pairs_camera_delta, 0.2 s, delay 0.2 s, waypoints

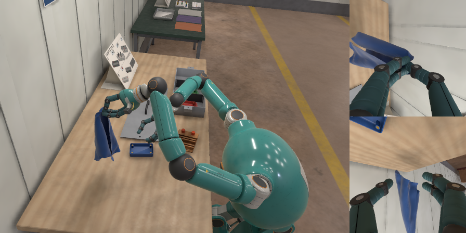R -147 92 1401, -66 74 -13, 66 49 -58, 59, tips 0 -39 145, 12 37 146, -12 38 147. L -267 -23 1125, -87 36 33, -49 -71 -51, 0, tips 0 2 144, 12 -3 148, -12 -2 146. Base. Camera 1087, 8 -81 -58

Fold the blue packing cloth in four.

R: position x=+0 y=+0 z=+0 grip=+1 thumb thumb_x=+0 thumb_y=+0 thumb_z=+0 index index_x=+0 index_y=+0 index_z=+0 middle middle_x=+0 middle_y=+0 middle_z=+0 | L: position x=+0 y=+0 z=+0 rotation rx=-0.5 ry=-0.2 rz=+0.0 thumb thumb_x=+0 thumb_y=-24 thumb_z=-17 index index_x=+0 index_y=+25 index_z=-15 middle middle_x=+0 middle_y=+20 middle_z=-12 | base forward=+0 left=+0 turn_left=+0.0
